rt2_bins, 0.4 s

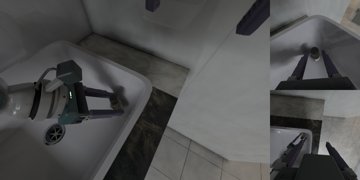R 292 45 278, 0 0 -100, 0 -100 0, 80. L 234 145 42, 55 -38 -74, -57 -82 0, 46. Camera 159 35 319, 45 27 -85, 51 -86 0

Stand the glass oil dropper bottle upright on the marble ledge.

0 128 128 128 128 128 128 0 128 128 128 128 128 128 254
